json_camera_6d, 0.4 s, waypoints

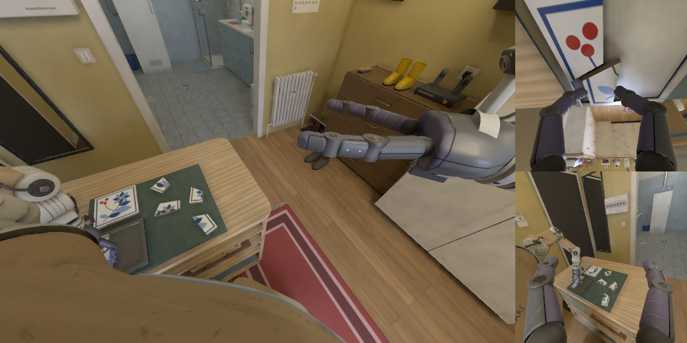R 87 -65 212, -88 -32 36, 48 -51 72, 126, tips 0 -74 146, 0 74 147. L -491 291 544, 14 87 47, 90 -31 30, 40, tips 0 28 146, 0 -29 146. Base. Camera 649, 2 -66 -75
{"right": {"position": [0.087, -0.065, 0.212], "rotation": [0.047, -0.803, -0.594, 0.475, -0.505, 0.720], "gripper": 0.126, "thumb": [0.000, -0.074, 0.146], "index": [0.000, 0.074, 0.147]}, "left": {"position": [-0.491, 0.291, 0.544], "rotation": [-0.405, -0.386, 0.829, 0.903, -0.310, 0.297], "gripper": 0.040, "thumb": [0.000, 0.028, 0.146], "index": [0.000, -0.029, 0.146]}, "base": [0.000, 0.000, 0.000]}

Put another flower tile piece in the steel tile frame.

{"right": {"position": [0.087, -0.065, 0.212], "rotation": [0.048, -0.802, -0.595, 0.475, -0.505, 0.720], "gripper": 0.126, "thumb": [0.000, -0.074, 0.146], "index": [0.000, 0.074, 0.147]}, "left": {"position": [-0.489, 0.295, 0.544], "rotation": [-0.406, -0.387, 0.828, 0.903, -0.310, 0.298], "gripper": 0.025, "thumb": [0.000, 0.014, 0.141], "index": [0.000, -0.009, 0.141]}, "base": [0.000, 0.000, 0.000]}
